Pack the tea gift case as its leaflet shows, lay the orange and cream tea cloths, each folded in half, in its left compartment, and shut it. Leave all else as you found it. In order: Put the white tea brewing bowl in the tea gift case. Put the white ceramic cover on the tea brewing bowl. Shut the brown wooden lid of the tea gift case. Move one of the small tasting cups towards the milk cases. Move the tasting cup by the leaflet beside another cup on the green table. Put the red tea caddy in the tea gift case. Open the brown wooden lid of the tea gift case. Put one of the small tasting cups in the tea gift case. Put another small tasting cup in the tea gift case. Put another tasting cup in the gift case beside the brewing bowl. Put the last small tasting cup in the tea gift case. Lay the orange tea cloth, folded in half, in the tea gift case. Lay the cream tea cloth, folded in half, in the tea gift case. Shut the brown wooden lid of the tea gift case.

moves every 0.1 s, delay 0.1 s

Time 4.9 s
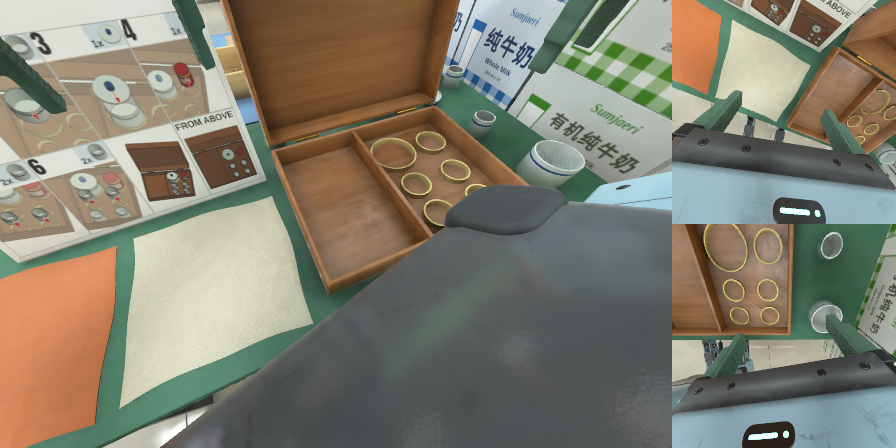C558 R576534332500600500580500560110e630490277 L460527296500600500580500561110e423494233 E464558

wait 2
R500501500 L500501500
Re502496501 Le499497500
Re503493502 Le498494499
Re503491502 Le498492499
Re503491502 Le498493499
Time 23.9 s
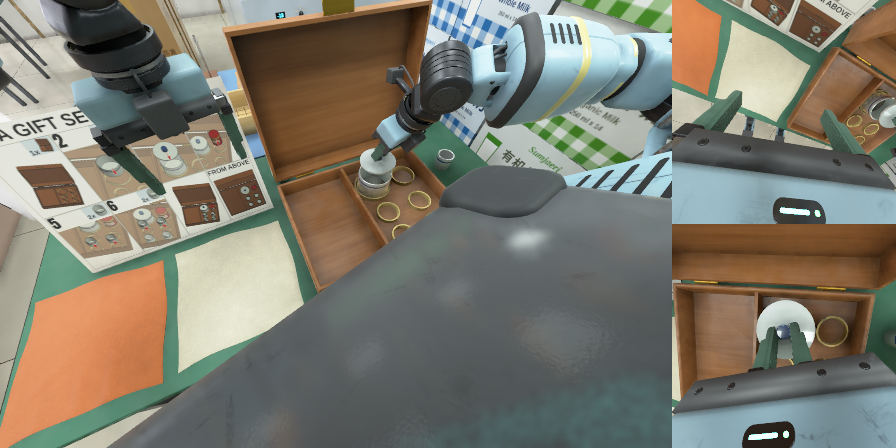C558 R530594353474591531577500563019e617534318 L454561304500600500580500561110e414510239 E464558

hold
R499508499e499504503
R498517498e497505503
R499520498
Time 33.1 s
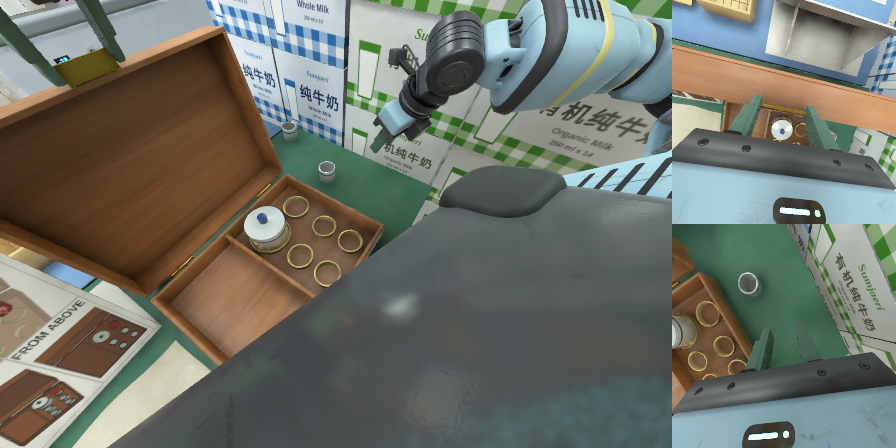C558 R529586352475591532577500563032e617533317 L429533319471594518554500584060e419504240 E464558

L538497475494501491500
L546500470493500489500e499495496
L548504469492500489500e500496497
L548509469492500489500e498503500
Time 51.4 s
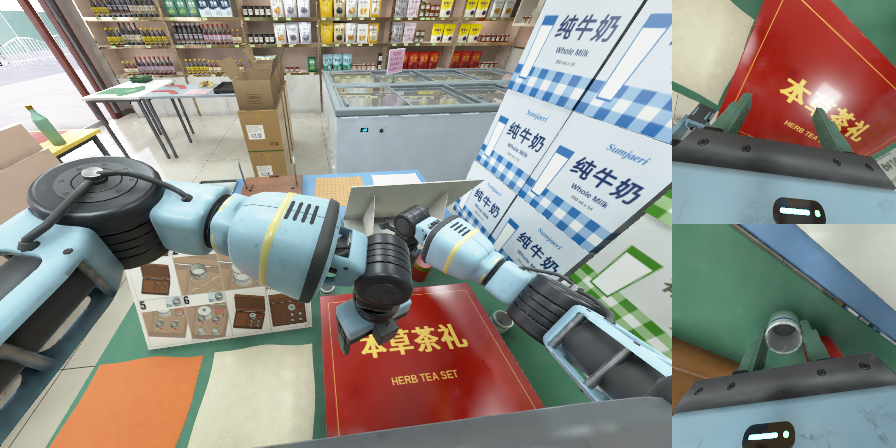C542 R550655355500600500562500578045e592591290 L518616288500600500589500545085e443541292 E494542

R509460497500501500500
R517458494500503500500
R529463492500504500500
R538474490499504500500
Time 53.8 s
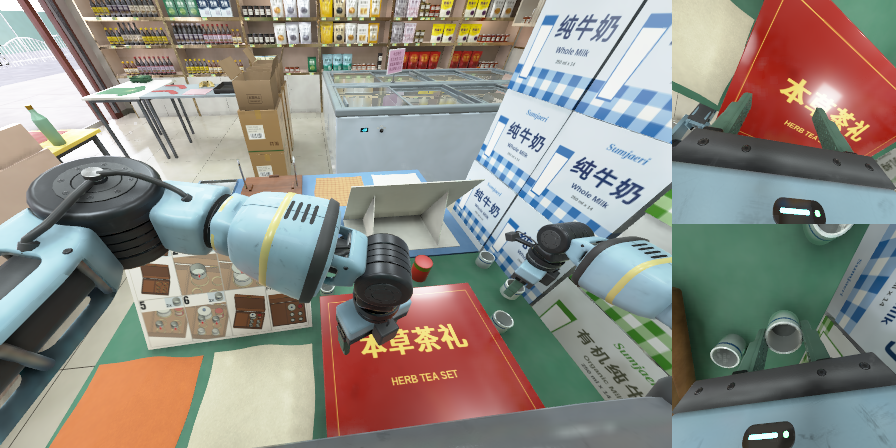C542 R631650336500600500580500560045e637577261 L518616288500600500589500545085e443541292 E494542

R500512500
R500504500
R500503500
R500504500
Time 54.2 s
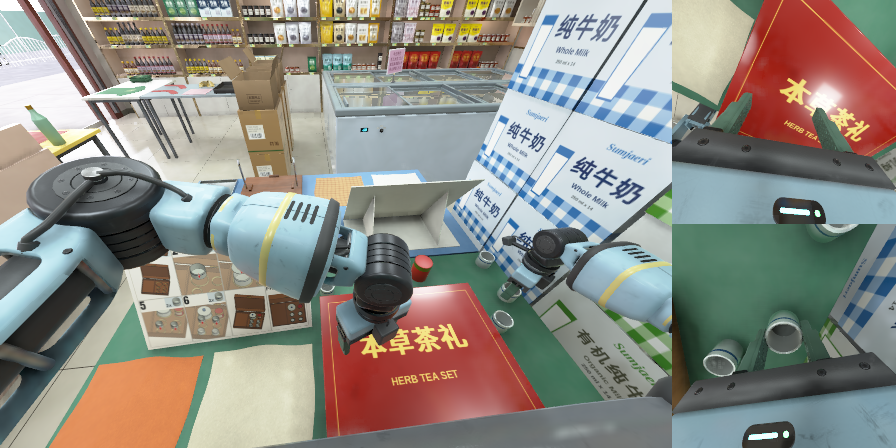C542 R631654336500600500580500560045e636578261 L518616288500600500589500545085e443541292 E494542

R500503500
hold
hold
hold
R500500500500500500513
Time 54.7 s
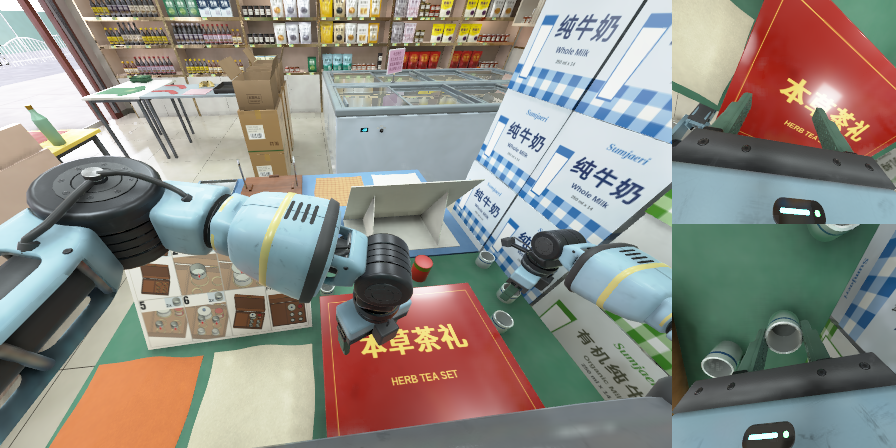C542 R631655336500600500580500560045e635579261 L518616288500600500589500545085e443541292 E494542

hold
hold
hold
R500492500 L492501499
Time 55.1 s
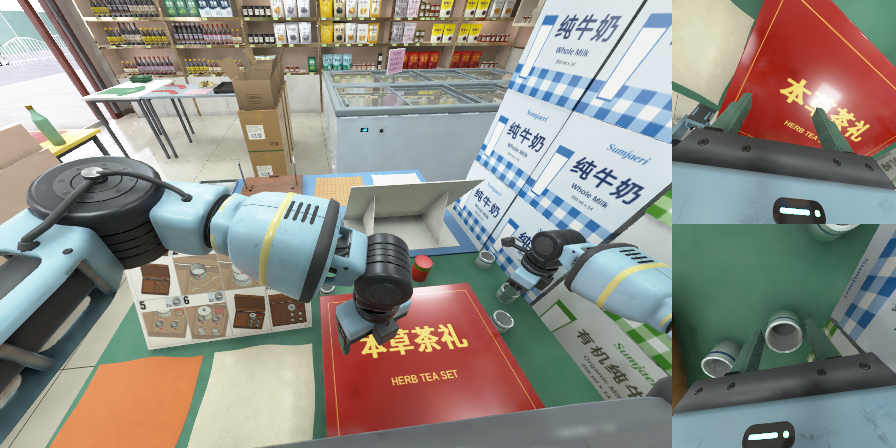C542 R631655336500600500580500560058e635579261 L518616288500600500589500545085e443541292 E494542

R499478500 L479503497
R494467500501496501500 L466504496
R484462501502489501500 L456506495
R471464503502485502512 L451507494
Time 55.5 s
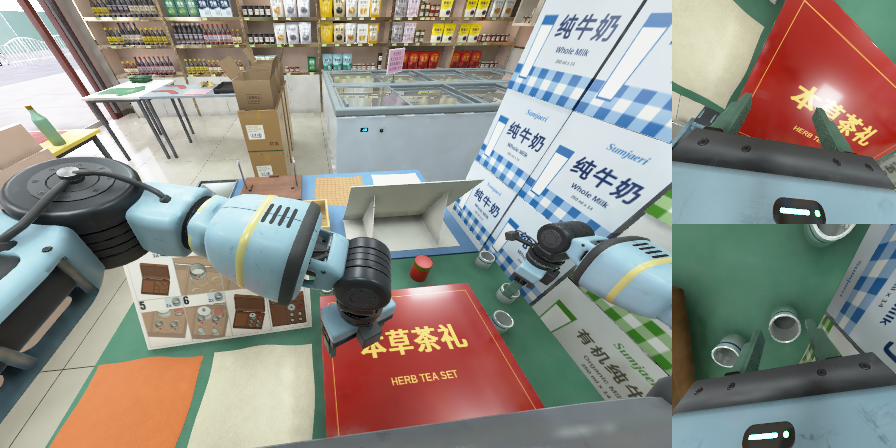C542 R630647336499600501579500562058e637576260 L509617287500600500589500545085e435541291 E494542

R460470504502483502500 L451507493e455497491
R453478505501483502500e496498509 L451507493e456496488
R451483505501484502500 L451506494e455498484
R449486506502484502500 L457505495
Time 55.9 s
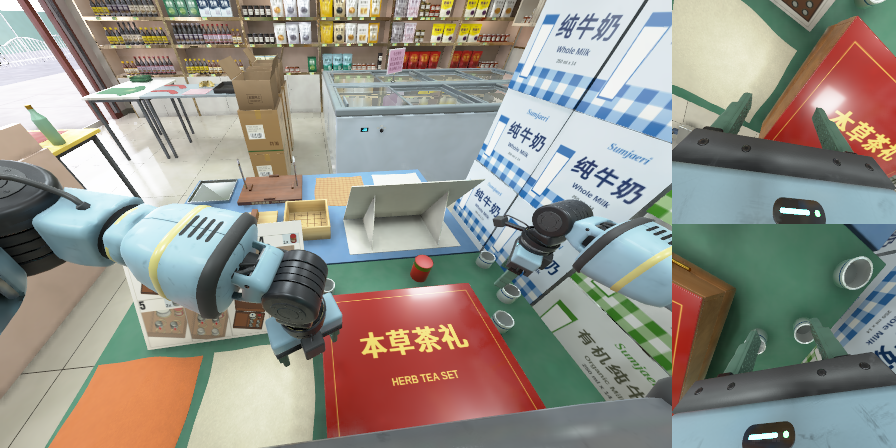C542 R616634337497600503564500577070e638572261 L491619284500600500589500545085e415540287 E494542

R448491505501484502500 L466505495
R448493506501485503500 L478503497
R448496506501485503500 L491501499
R448498506501484503500
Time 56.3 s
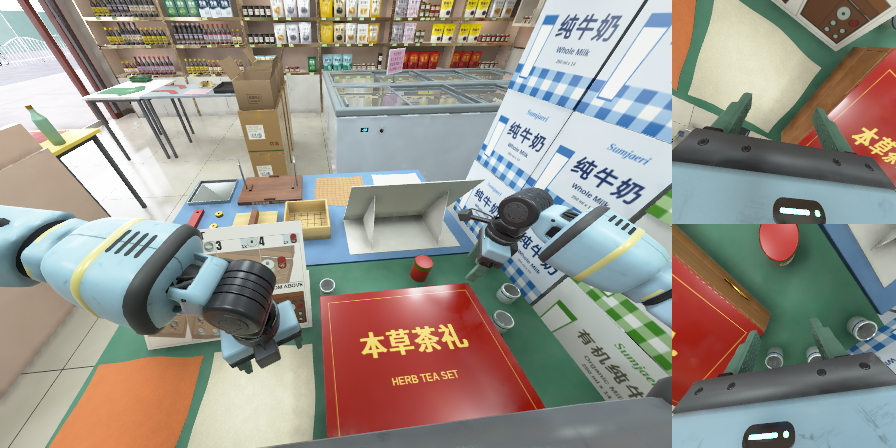C542 R593629340493600504543500590070e632576269 L474622281501600500589500545085e400541280 E494542

R448500506501484503500
R448502505501484503500
R447505504500484503500
R447507503500484503500e471507521
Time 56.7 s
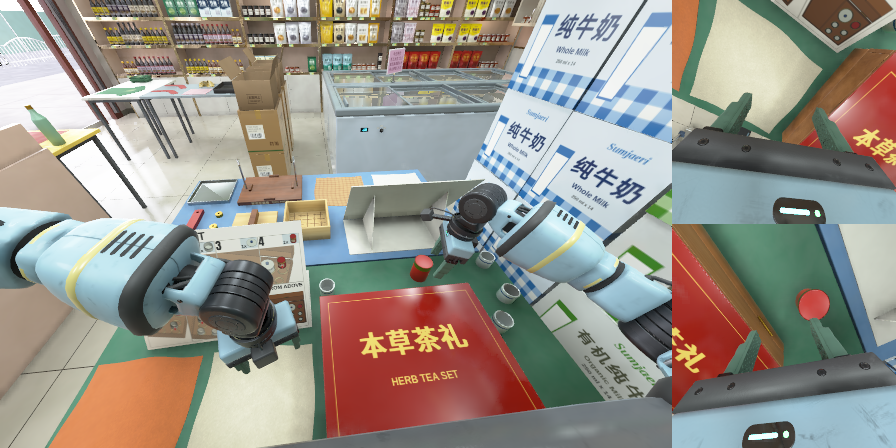C542 R567628342487599503517500599070e621581278 L473622281500600500589500545085e400541280 E494542

R447507502501484503500
R448508501501484503500
R448509500500485503500
R449509499499485503500
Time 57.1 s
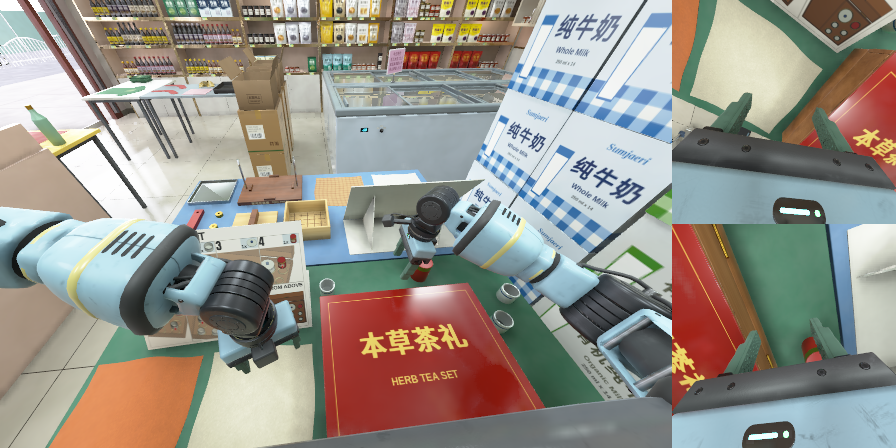C542 R543631342482598499492500600070e607585287 L473622281500600500589500545085e400541280 E494542

R449509498500485503500
R448510497500485503500
R448510497499485503500
R449511497499485502500
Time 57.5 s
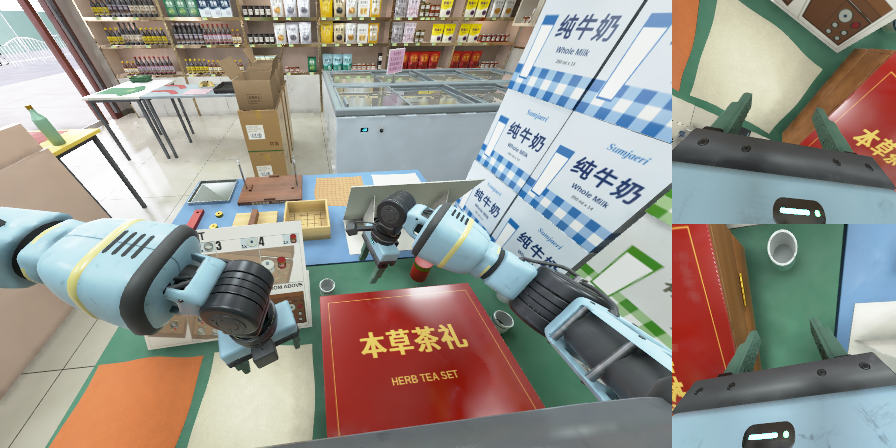C542 R520636341479597493469500595070e590588293 L473622281500600500589500545085e400541280 E494542

R450514496500484502500
R457517496499485503500
R470518497499487503500
R484514498500491501500
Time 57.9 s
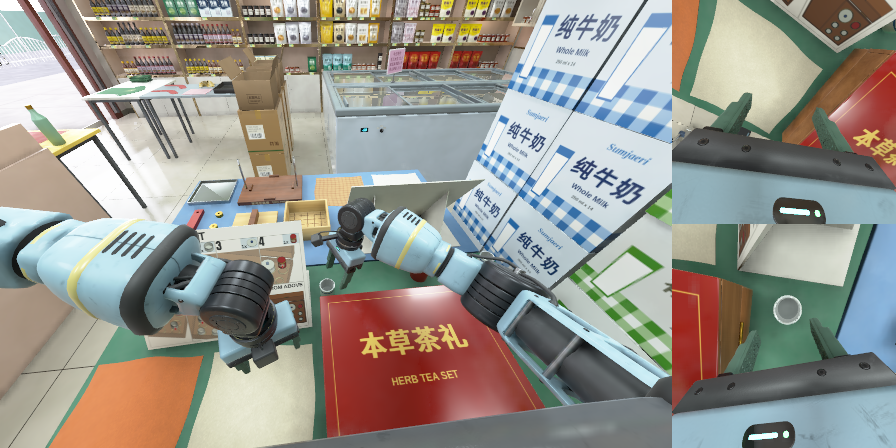C542 R501641339478597487450500586070e571589296 L473622281500600500589500545085e400541280 E494542

R494507499500496500500
hold
hold
R499509500
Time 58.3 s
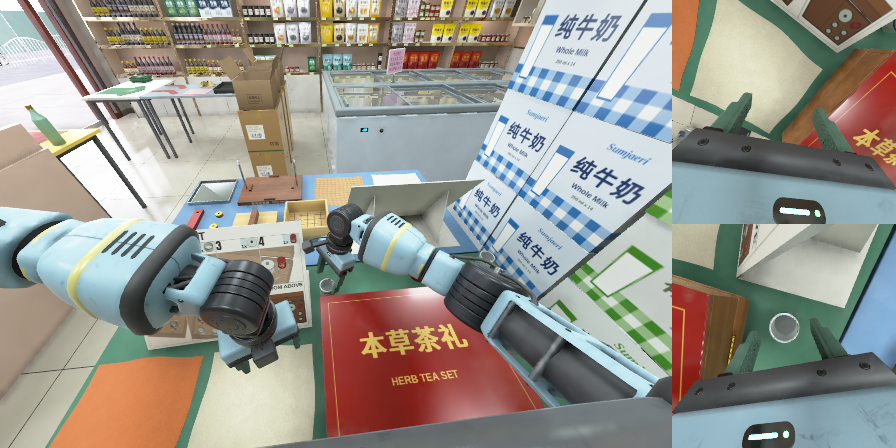C542 R495645338478596483440500580070e565589296 L473622281500600500589500545085e400541280 E494542

R497518500500500501494
R498520500
R500516501501500500494
R500511500
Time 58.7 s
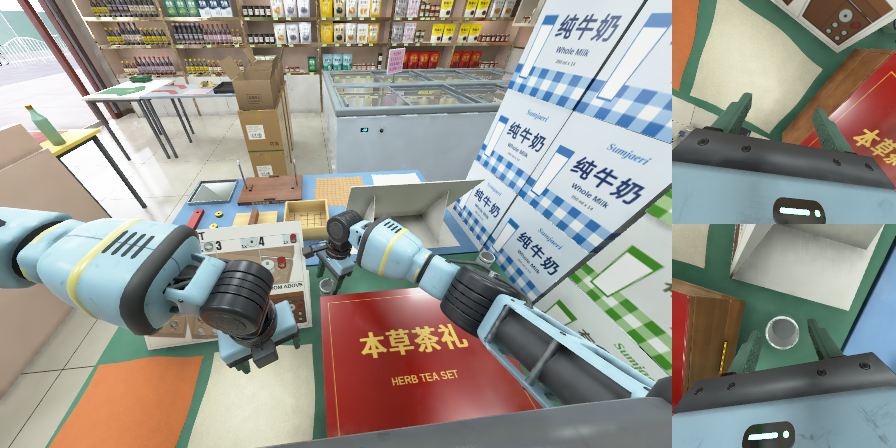C542 R494651338477596483440500580064e563591295 L473622281500600500589500545085e400541280 E494542

R499507500500500500494
hold
R500501500500500500494
hold
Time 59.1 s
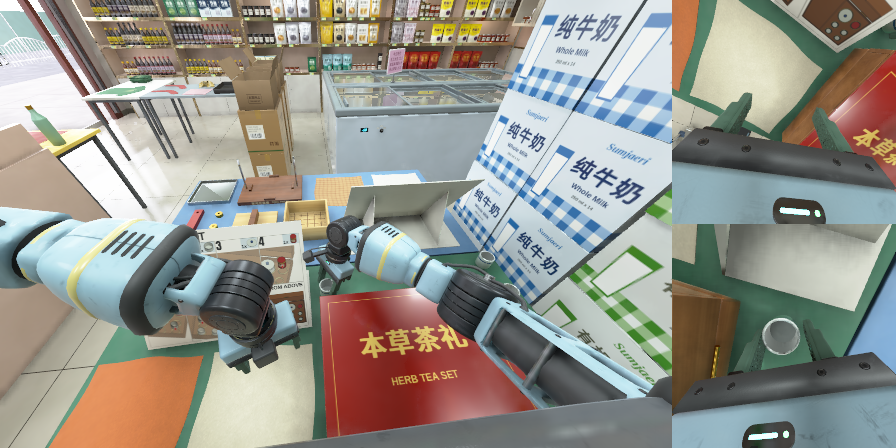C542 R494655338478596483440500580052e562592294 L473622281500600500589500545085e400541280 E494542

R501500500500500500494
hold
R500498500
R501489500500501500500
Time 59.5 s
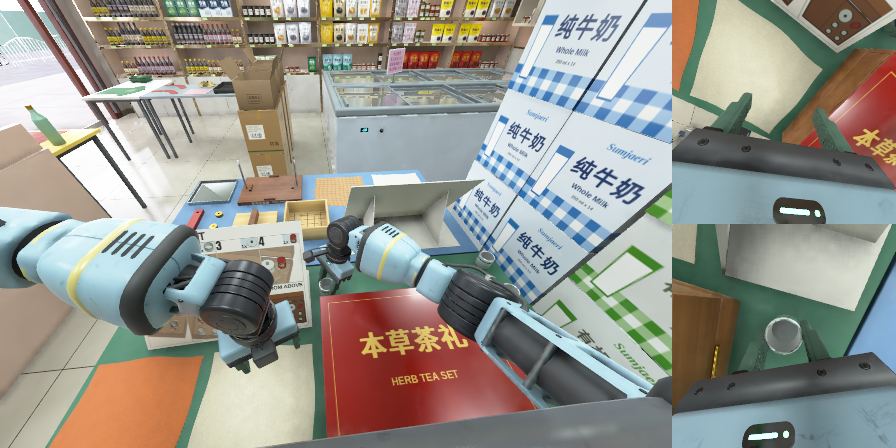C542 R494655338477596484440500580045e562592294 L473622281500600500589500545085e400541280 E494542

R504478500500503500494e513492505
R518474500500507500500
R533475499500510500500
R544479499499511500500
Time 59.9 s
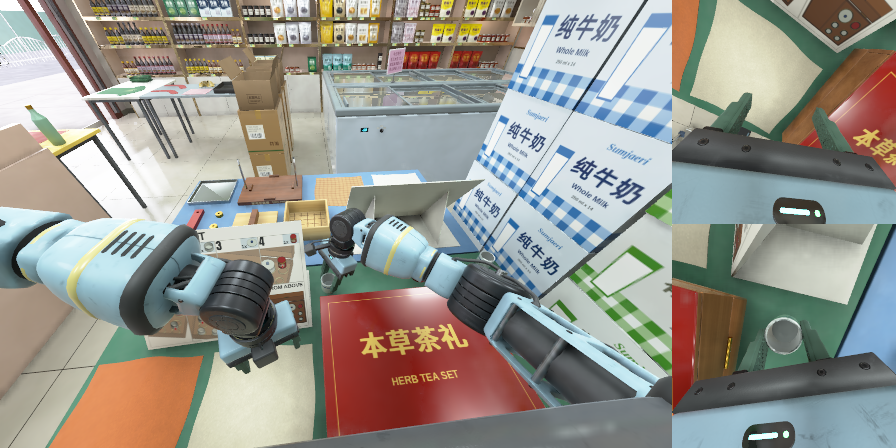C542 R497647338477596485445499583045e569590295 L473622281500600500589500545085e400541280 E494542

R548481500499511500500
R550483500499511500500
R550485499500511500500
R551485500500512500500
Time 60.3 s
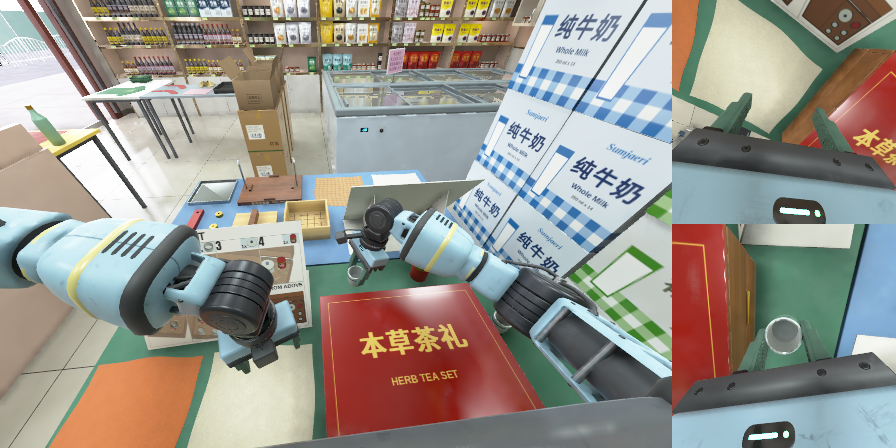C542 R518639338474596489460500592045e589589292 L473622281500600500589500545085e400541280 E494542

R550485501499512500500
R551486500499511500500
R550486500500511500500
R551485499500512500500
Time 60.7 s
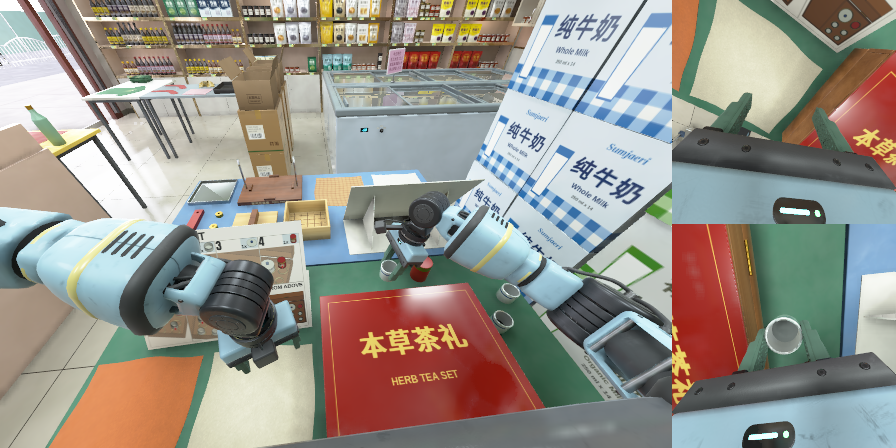C542 R540632339473596494477500597045e608587285 L473622281500600500589500545085e400541280 E494542

R551485498500512500500e534485480
R551487497500512500500e533483478
R551488496499512500500
R550490494499511500500
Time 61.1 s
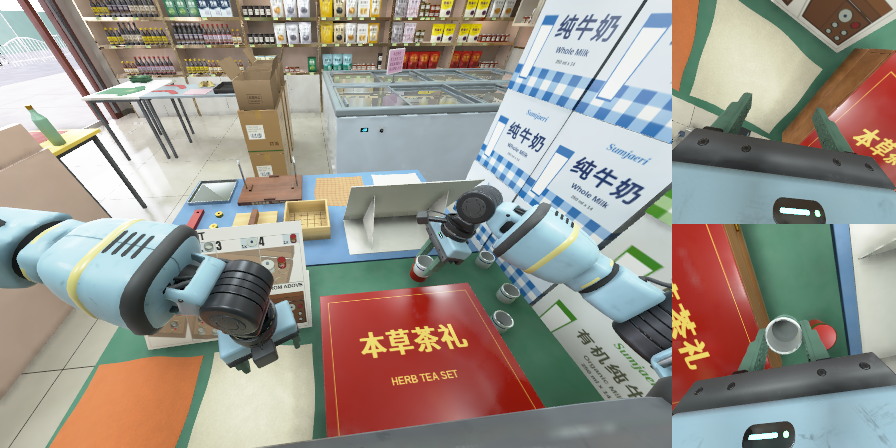C542 R563626339472596499496499600045e623581276 L473622281500600500589500545085e400541280 E494542

R551492492500511500500
R551498491500511500500
R550505491500511500500
R545518491500512500500
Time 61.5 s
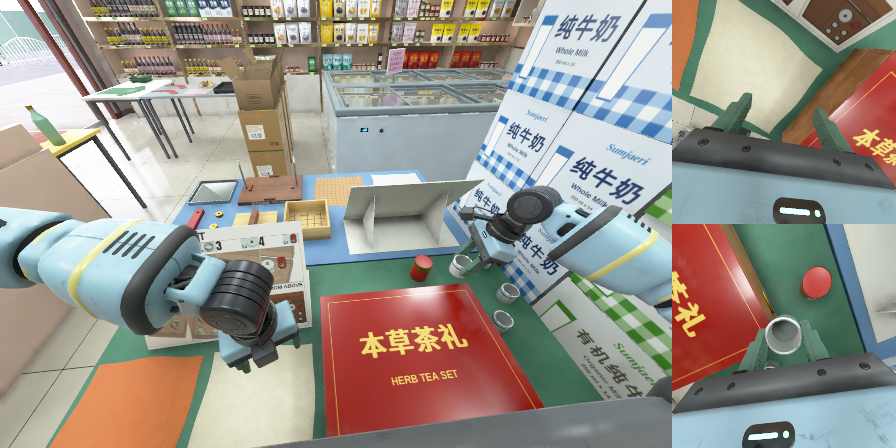C542 R586623336472596504513500599045e635574265 L473622281500600500589500545085e400541280 E494542

R538530493500513500500
R528541495500512499500
R519546497500511499500
R509541499500508500500
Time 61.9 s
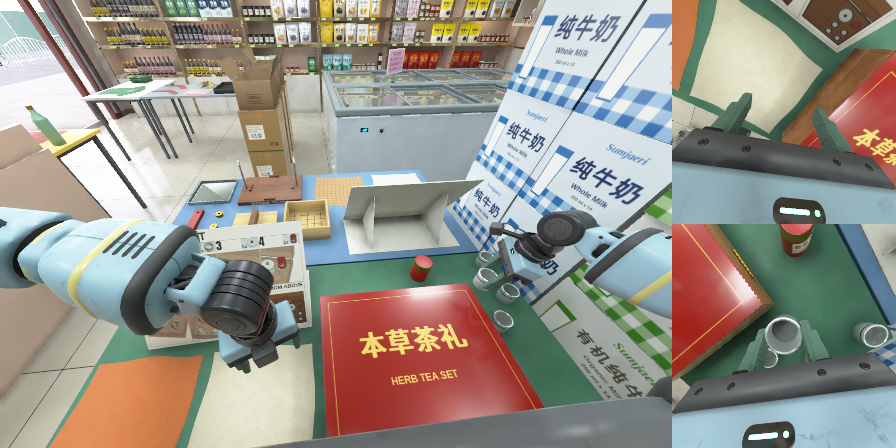C542 R603635333474596509531500595045e641572255 L473622281500600500589500545085e400541280 E494542

R503531501500505500500
R501518500500503500500
hold
R500499500
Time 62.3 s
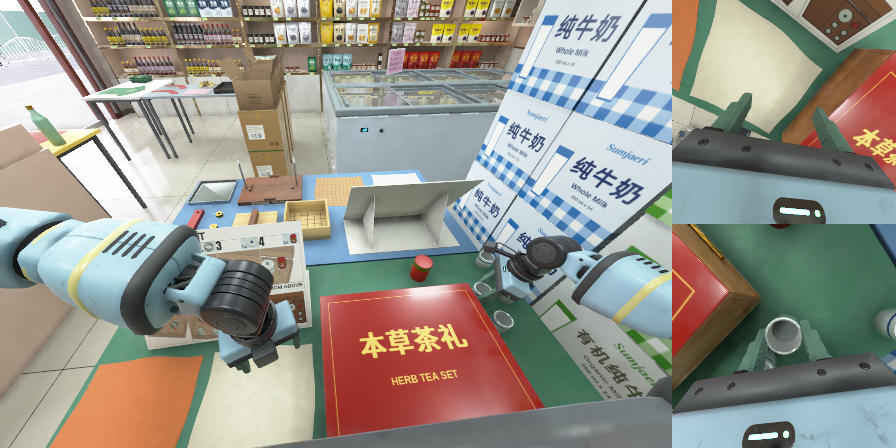C542 R605650333474596511540500592045e640577254 L473622281500600500589500545085e400541280 E494542

hold
hold
hold
R500508500
R500515500
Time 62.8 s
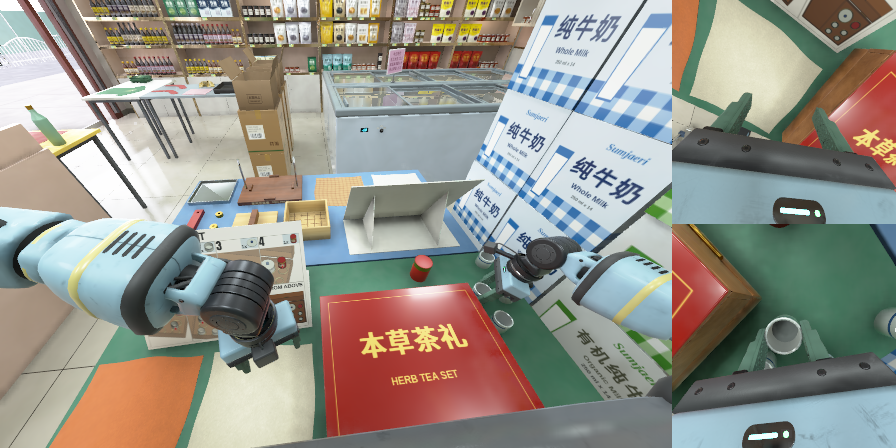C542 R606650333475596511540500592045e640577254 L473622281500600500589500545085e400541280 E494542

R500513500
R500505501
R500503500
R500504500
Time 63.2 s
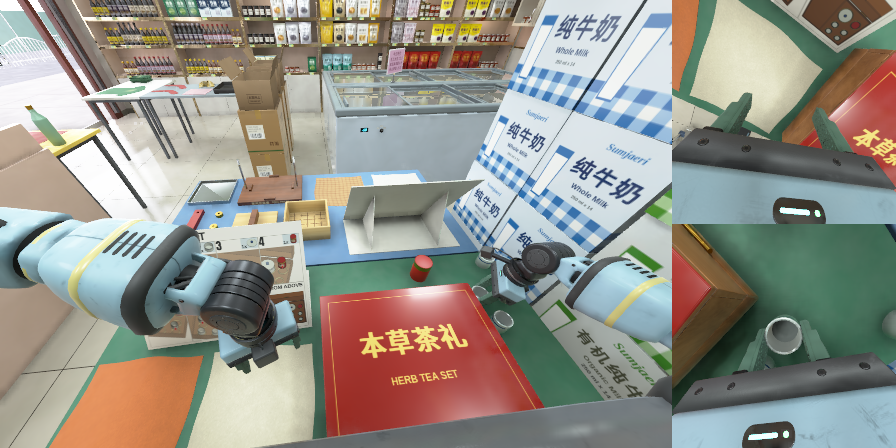C542 R605654333474596511540500592045e638579255 L473622281500600500589500545085e400541280 E494542

hold
hold
hold
R500500500500500500514
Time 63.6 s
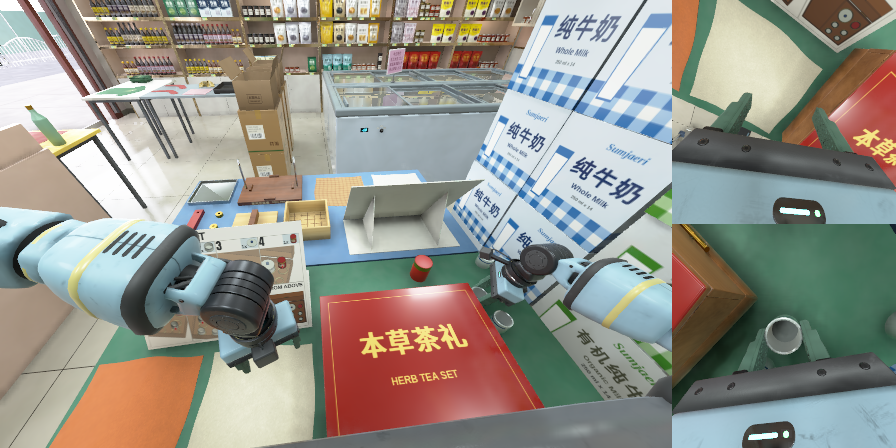C542 R605655333474596511540500592045e638580255 L473622281500600500589500545085e400541280 E494542

hold
hold
hold
R500493500
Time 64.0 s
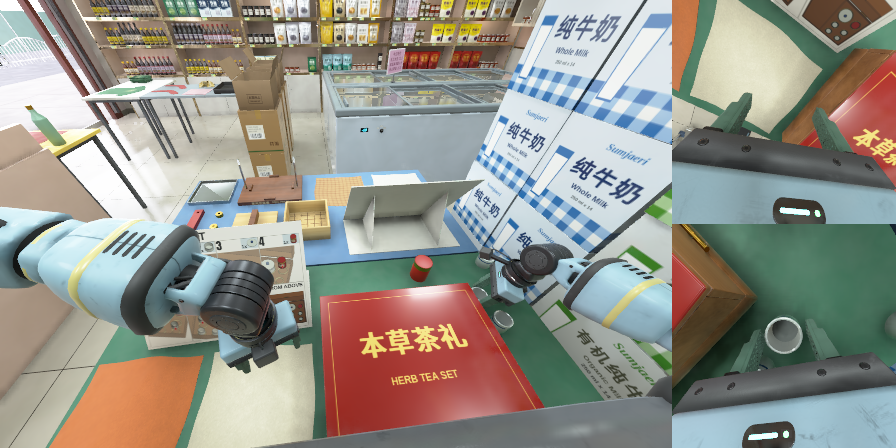C542 R605655333474596511540500592059e638580255 L473622281500600500589500545085e400541280 E494542

R500481499e506487499
R499472503500500498500
R497469511499499496500
R492472521497498495519
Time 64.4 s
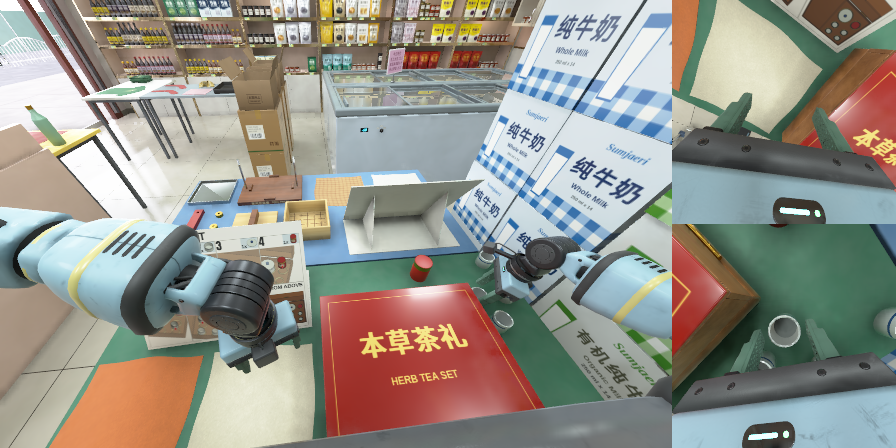C542 R605650333475596511540500592059e640576255 L473622281500600500589500545085e400541280 E494542

R486478531497498494500
R477484533497498494500
R468487529497499493500
R462490522497500493500
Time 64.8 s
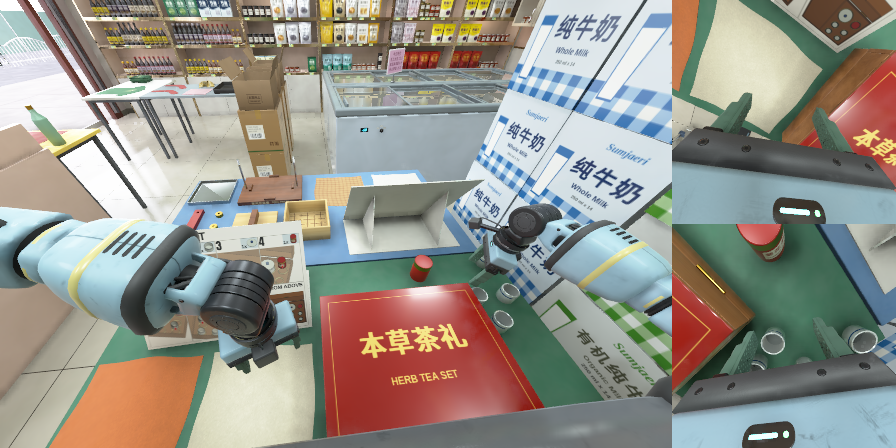C542 R600639343483598507537500593078e631578268 L473622281500600500589500545085e400541280 E494542

R457492517498501494500
R457496514498502495500
R459500513498502495500
R467505510498502495500
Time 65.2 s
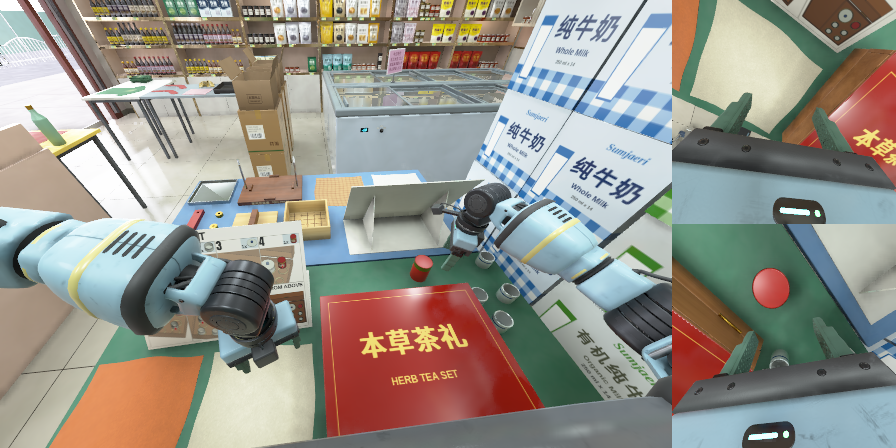C542 R583634353492600503537500593078e618581281 L473622281500600500589500545085e400541280 E494542

R480511506498501495500
R492512503
R497507501
hold
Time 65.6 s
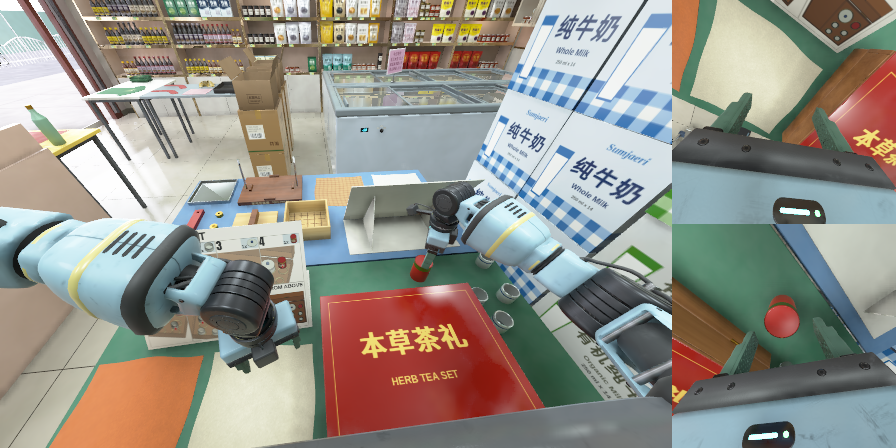C542 R570638356500600500539500592078e608583288 L473622281500600500589500545085e400541280 E494542

hold
R500509500
R501517500500501500494
R501521500
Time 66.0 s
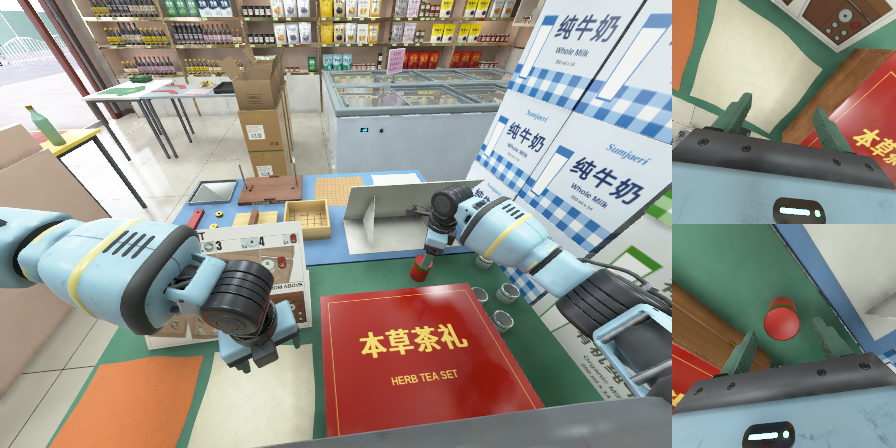C542 R570639356500600500539500592078e607583288 L473622281500600500589500545085e400541280 E494542

R500519500500500500494
R499514500
R500508500500500500494
hold
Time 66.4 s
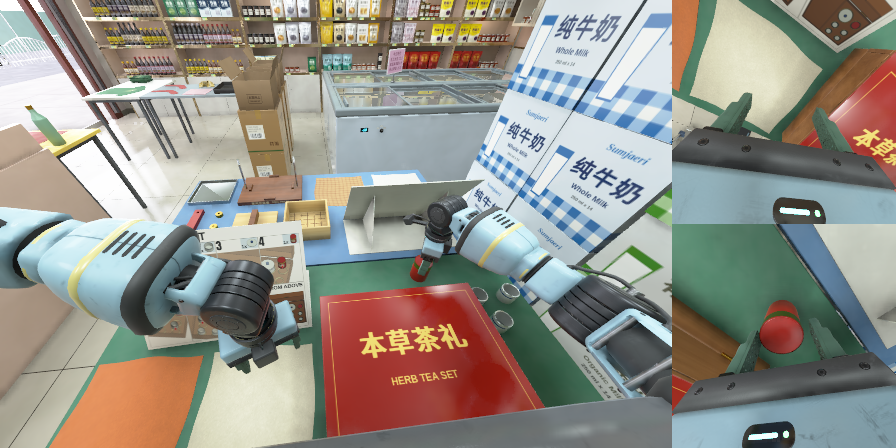C542 R570647356500600500540500592068e606586287 L473622281500600500589500545085e400541280 E494542

R500501500500500500494
hold
R500500500500500500494
hold
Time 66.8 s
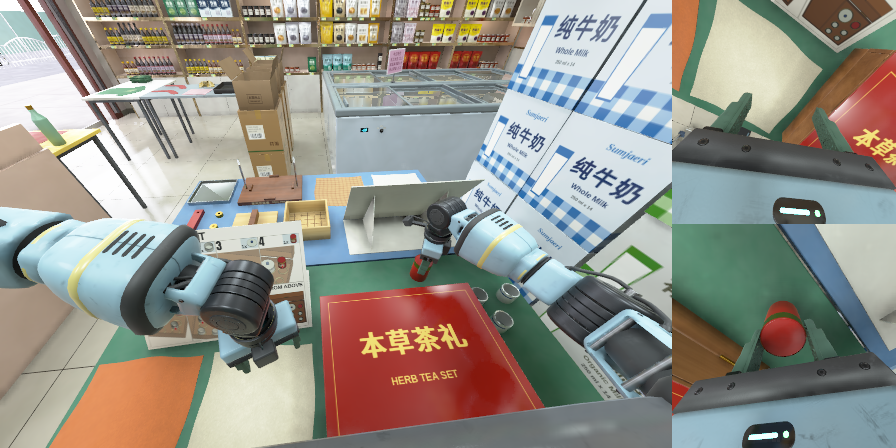C542 R570648356500600500540500592056e605587287 L473622281500600500589500545085e400541280 E494542

R500500501500500500494
hold
R500500500500500500494
hold
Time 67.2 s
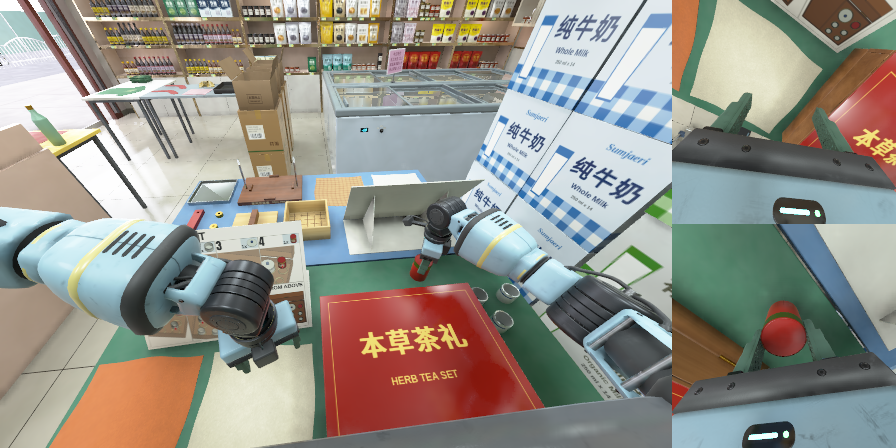C542 R570648356500600500540500592053e605587287 L473622281500600500589500545085e400541280 E494542

hold
R501487500e506492502
R504475500
R513471501
R525474501500500500500
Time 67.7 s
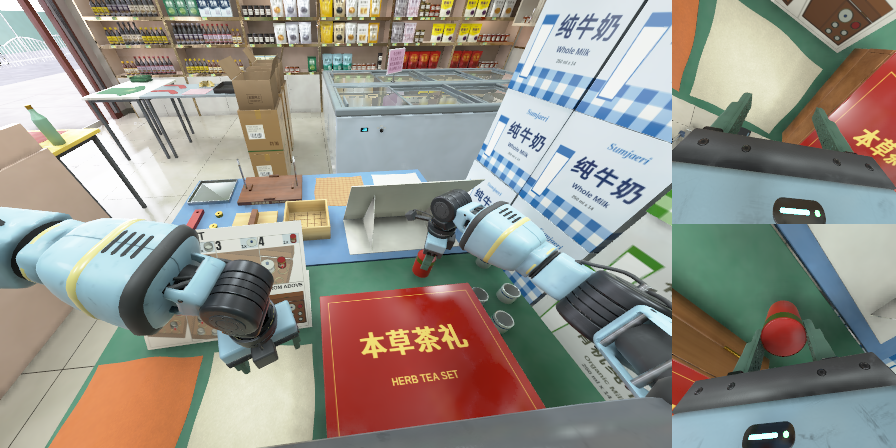C542 R572641356500600500540500592053e608583287 L473622281500600500589500545085e400541280 E494542

R536478503
R542482504
R537487504
R526491503
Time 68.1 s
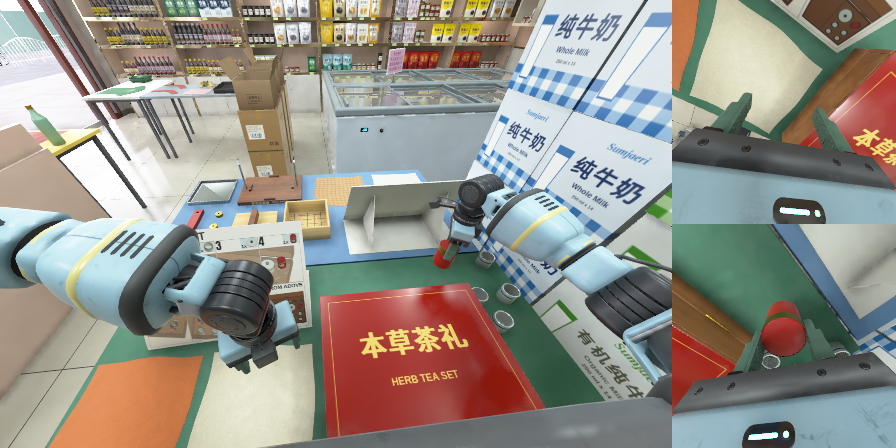C542 R588632358499600500540500592053e614578285 L473622281500600500589500545085e400541280 E494542

R513495502
R504498500
hold
R500500500
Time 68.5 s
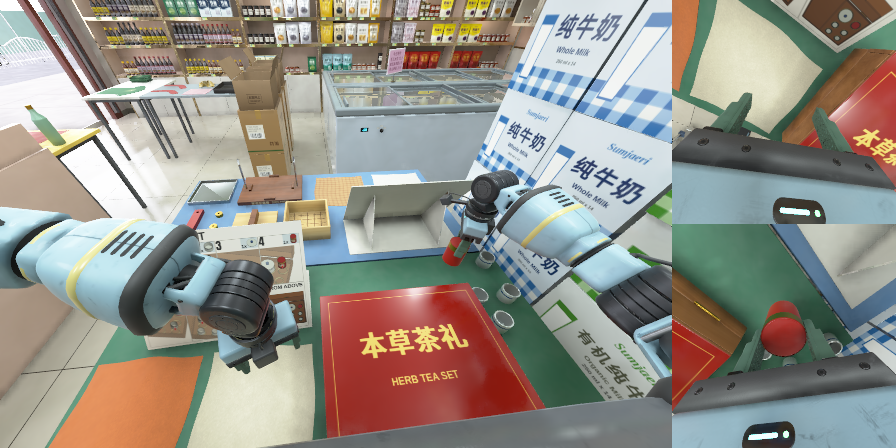C542 R593630358500600500540500592053e617576284 L473622281500600500589500545085e400541280 E494542

B499499499
B494495489
B486488473
B478480458
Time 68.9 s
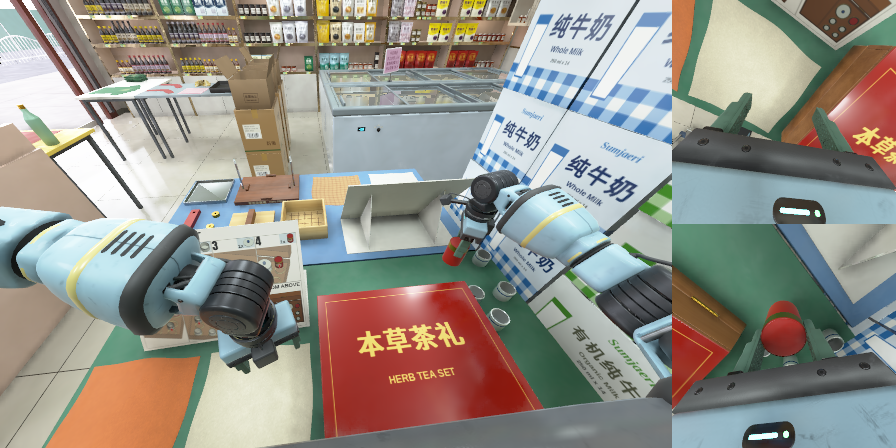C542 R593630358500600499540501592053e616576285 L473622281500600499589500545085e400541279 E494542

B474477451
B476479454
B483485468
B493493486
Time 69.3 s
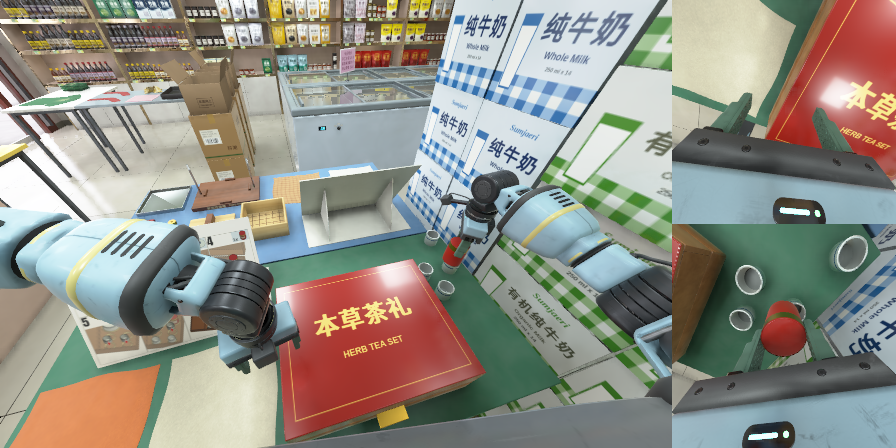C542 R592631359499600500540500592053e615576285 L472621281500600500589500545085e399541280 E494542

hold
L498502502500500500500
hold
hold
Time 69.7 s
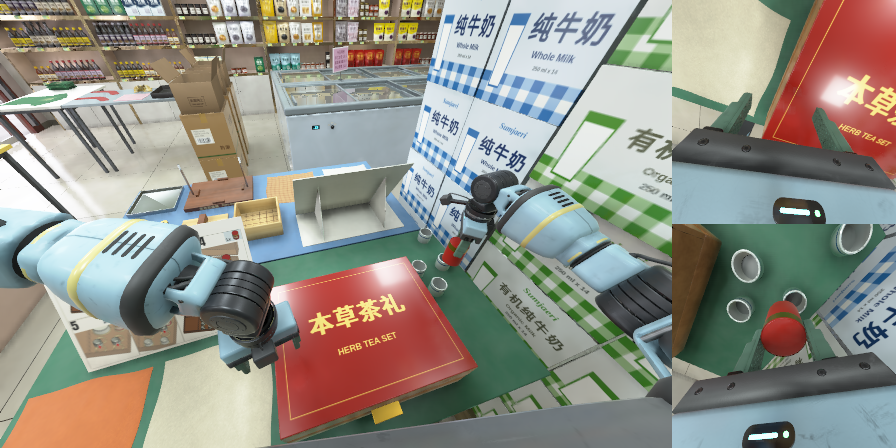C542 R593630358500600500540501592053e617576284 L473622281500600500589500545085e401541280 E494542

hold
hold
hold
hold
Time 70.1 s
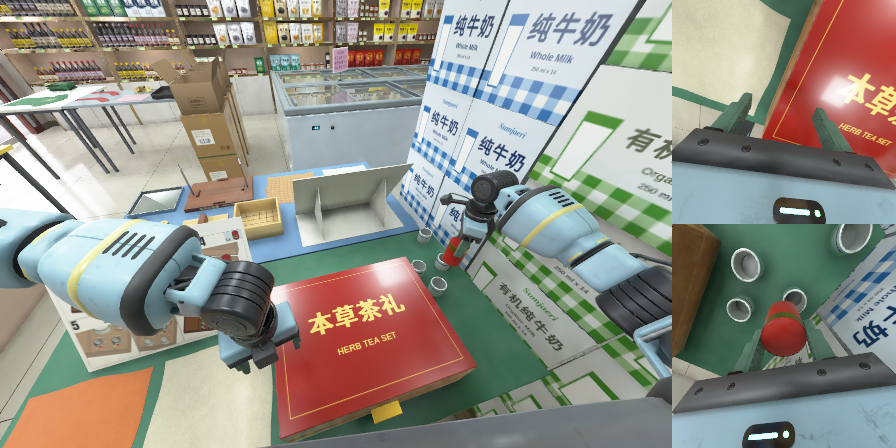C542 R593630358500600500540500592053e617576284 L473622281500600500589500545085e400541280 E494542

hold
L508506489504503502500
L517512478507506503500
L524514468506508502500
L528512462504509501500
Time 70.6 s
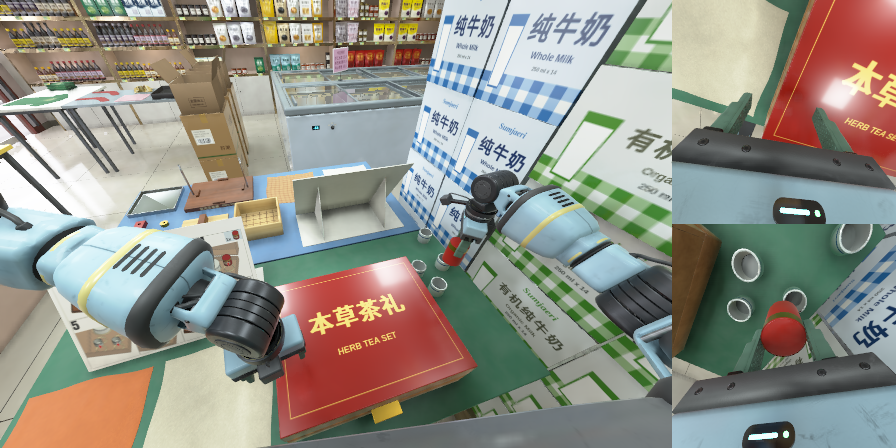C542 R593630358500600500540500592053e617576284 L476624276497600505591500541085e407542283 E494542

L531509459501509500500e551515515
L534506460498507500500e552514512
L540507470497503499500e551517508
L546511482497501499500e550519504
